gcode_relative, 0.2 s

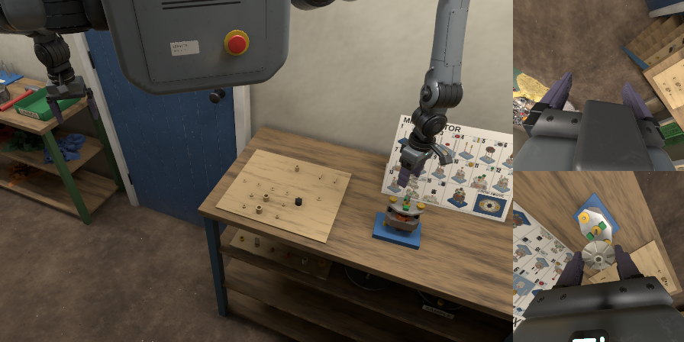R -42 -574 240, 0 0 -100, -44 90 0, 57. L 317 388 384, 0 0 -100, 0 -100 0, 94. Base. Camera -754 51 995, 74 -16 -66, -22 -98 -1

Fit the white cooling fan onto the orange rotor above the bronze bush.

T1 G91 G1 X-3.7 Y-3.3 Z-14.8 A0.0 B0.0 C0.0 S50.8
